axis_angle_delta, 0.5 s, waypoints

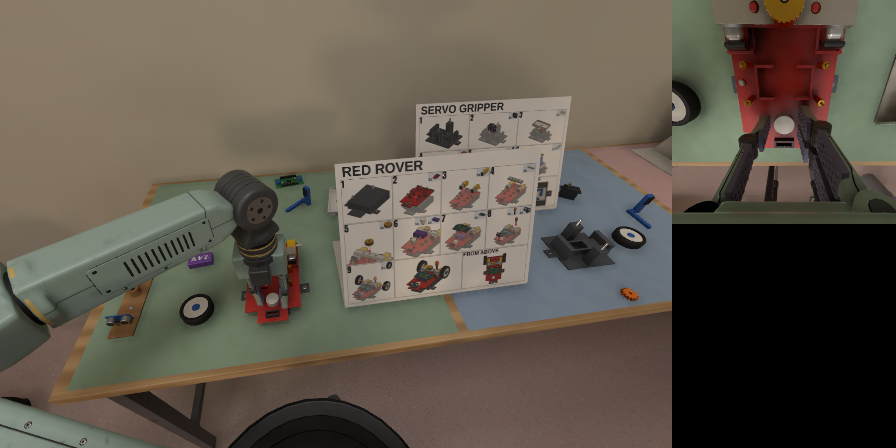R 569 73 54, -3 1 -100, -1 -100 -1, 35. Base. Head -8 45. Camera 237 -11 573, 70 -10 -71, -14 -99 0

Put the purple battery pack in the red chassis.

position: 1.0 1.1 3.6; rotation: 0.23 -0.76 -0.61 8.8; gripper: 4.4
base: 0.0 0.0 0.0
